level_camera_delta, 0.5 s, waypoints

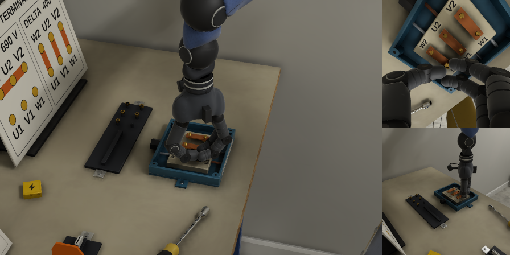R 31 884 1060, 2 100 -4, 92 -1 40, 0, tips 0 -11 159, 15 13 162, -15 1 156. Base. Camera 1718, 1 60 80, 100 -2 0

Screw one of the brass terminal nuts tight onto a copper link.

R494501500501613501500t500516490i500483491m500496497 B500500500
